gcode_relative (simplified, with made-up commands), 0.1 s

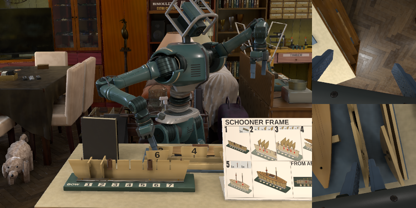R 247 -535 67, 28 20 -94, 58 -81 -1, 18. L 405 101 318, 0 0 -100, 0 100 0, 110. Base. Camera 1262 -1717 667, -63 74 -25, 76 65 -2

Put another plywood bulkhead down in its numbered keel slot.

T1 G91 G1 X0.3 Y0.3 Z-0.2 A0.0 B0.0 C0.3 S0.0
